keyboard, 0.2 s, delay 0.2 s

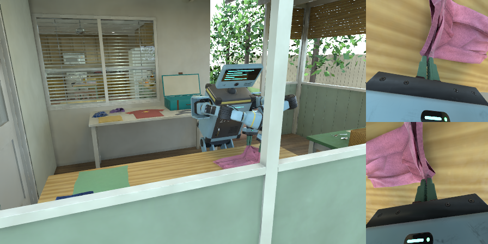R 539 656 1592, -22 97 6, 91 18 38, 4. L 486 652 1721, -11 97 -20, -91 -18 -38, 4. Base. Camera 1547, 0 26 96, 100 2 0

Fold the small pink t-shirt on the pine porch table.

R> a15 r12 s6 l1 x4 L> a15 r12 s7 q1 l1 x4
